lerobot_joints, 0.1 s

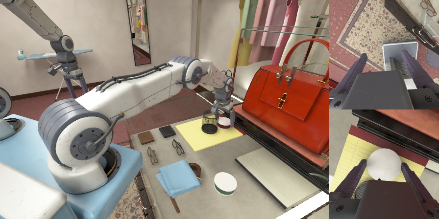R joints 21 79 43 -2 42 7, 899 -435 955, 26 -13 -96, -45 -89 0, 80. L joints 6 16 126 0 38 -6, 609 221 1133, 0 0 -100, 0 -100 0, 80. Torso joints 875. Camera 118 -447 1469, 78 36 -51, 39 -92 -4
{"right_j1.pos": 21.5, "right_j2.pos": 78.6, "right_j3.pos": 42.8, "right_j4.pos": -2.3, "right_j5.pos": 41.5, "right_j6.pos": 7.0, "right_grip.pos": 100, "left_j1.pos": 6.2, "left_j2.pos": 15.9, "left_j3.pos": 126.3, "left_j4.pos": 0.0, "left_j5.pos": 37.7, "left_j6.pos": -6.2, "left_grip.pos": 100, "t1.pos": 874.8}

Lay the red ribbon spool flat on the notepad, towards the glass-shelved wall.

{"right_j1.pos": 21.5, "right_j2.pos": 77.7, "right_j3.pos": 43.9, "right_j4.pos": -2.3, "right_j5.pos": 41.3, "right_j6.pos": 6.9, "right_grip.pos": 100, "left_j1.pos": 6.2, "left_j2.pos": 15.9, "left_j3.pos": 126.3, "left_j4.pos": 0.0, "left_j5.pos": 37.7, "left_j6.pos": -6.2, "left_grip.pos": 100, "t1.pos": 874.8}
